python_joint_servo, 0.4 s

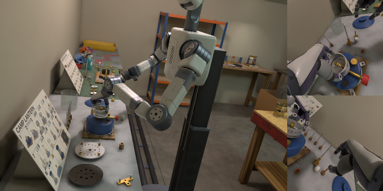R joints -2 62 -40 129 -16 -40 71, 444 -215 992, 41 11 -91, 87 23 42, 27, tips 15 18 124, 15 76 125, 6 44 74, -10 40 66, -22 39 60. L joints 29 26 -50 105 40 -64 17, 476 5 962, -13 -15 -98, -76 65 0, 47, tips 15 -6 124, 15 -91 126, 6 -45 63, -10 -43 56, -22 -42 51. Torso joints 862. Base. Camera 513 1326 1538, -19 -92 -33, -98 14 15
right.servo_j([-0.034, 1.082, -0.698, 2.255, -0.279, -0.704, 1.231])
right.gripper.move(0.027)
right.move_thumb(0.015, 0.018, 0.124)
right.move_index(0.015, 0.076, 0.125)
right.move_middle(0.006, 0.044, 0.074)
right.move_ring(-0.010, 0.040, 0.066)
right.move_little(-0.022, 0.039, 0.060)
left.servo_j([0.504, 0.451, -0.879, 1.834, 0.706, -1.119, 0.293])
left.gripper.move(0.047)
left.move_thumb(0.015, -0.006, 0.124)
left.move_index(0.015, -0.091, 0.126)
left.move_middle(0.006, -0.045, 0.063)
left.move_ring(-0.010, -0.043, 0.056)
left.move_little(-0.022, -0.042, 0.051)
torso.move(0.862)
base.move(0.000, 0.000, 0.000)

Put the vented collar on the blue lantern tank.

right.move_thumb(0.015, 0.017, 0.124)
right.move_little(-0.021, 0.039, 0.059)
left.servo_j([0.491, 0.454, -0.882, 1.822, 0.701, -1.098, 0.282])
left.gripper.move(0.031)
left.move_thumb(0.016, -0.025, 0.123)
left.move_index(0.016, -0.072, 0.126)
left.move_middle(0.006, -0.045, 0.062)
left.move_ring(-0.010, -0.043, 0.055)
